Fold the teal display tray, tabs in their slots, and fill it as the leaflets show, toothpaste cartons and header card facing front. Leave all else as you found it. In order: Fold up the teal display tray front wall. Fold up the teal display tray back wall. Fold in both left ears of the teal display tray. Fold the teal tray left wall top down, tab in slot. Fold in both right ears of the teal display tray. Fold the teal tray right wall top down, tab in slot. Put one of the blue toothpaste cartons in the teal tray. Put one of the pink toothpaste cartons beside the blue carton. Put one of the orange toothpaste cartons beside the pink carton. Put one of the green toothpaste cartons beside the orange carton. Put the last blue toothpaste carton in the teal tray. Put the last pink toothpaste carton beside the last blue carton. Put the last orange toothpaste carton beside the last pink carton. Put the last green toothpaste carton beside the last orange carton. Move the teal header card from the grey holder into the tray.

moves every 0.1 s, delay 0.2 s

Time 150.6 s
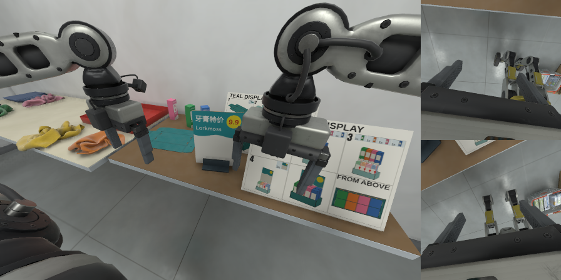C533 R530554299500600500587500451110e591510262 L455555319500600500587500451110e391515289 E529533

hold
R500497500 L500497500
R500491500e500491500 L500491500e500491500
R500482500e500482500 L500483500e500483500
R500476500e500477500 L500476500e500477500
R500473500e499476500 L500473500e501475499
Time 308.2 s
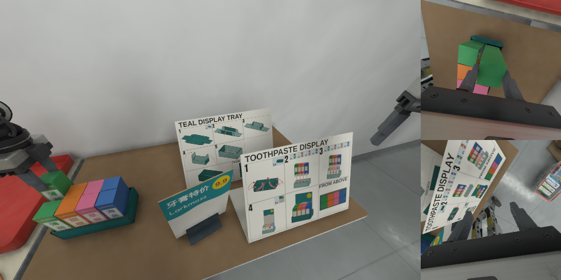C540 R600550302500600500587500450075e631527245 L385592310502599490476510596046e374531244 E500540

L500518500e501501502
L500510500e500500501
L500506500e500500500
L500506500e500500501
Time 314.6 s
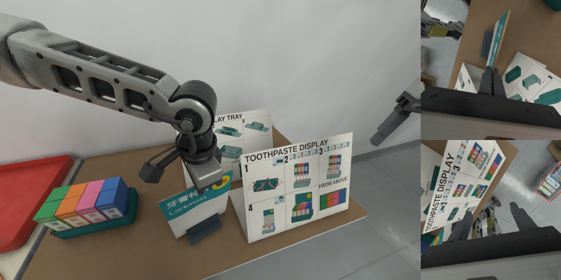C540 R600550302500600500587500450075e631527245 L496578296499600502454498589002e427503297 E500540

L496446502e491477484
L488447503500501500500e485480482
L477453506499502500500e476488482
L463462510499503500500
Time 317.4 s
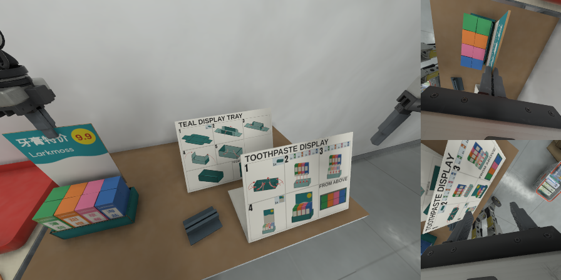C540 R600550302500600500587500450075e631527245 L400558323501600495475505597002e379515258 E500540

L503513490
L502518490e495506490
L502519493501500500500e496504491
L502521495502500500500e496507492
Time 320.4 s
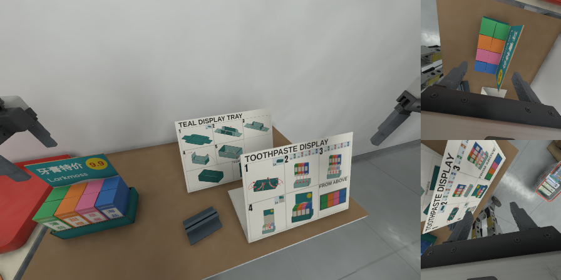C540 R600550302500600500587500450075e631527245 L405561303499600503475497597090e373527242 E500540

hold
hold
hold
hold
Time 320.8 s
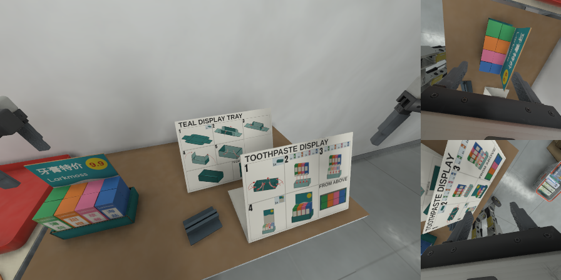C540 R600550302500600500587500450075e631527245 L406560300499600502475497597090e373528239 E500540

hold
hold
hold
hold
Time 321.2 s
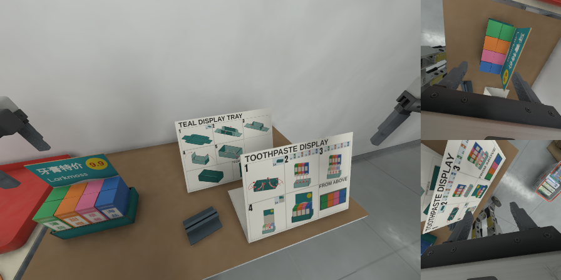C540 R600550302500600500587500450075e631527245 L406560300499600502475498597090e373528239 E500540

hold
hold
hold
hold
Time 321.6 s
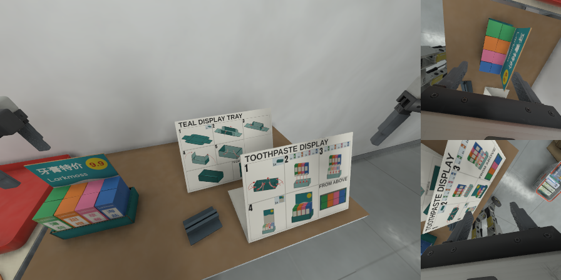C540 R600550302500600500587500450075e631527245 L406560300499600502475498597090e373528239 E500540

done
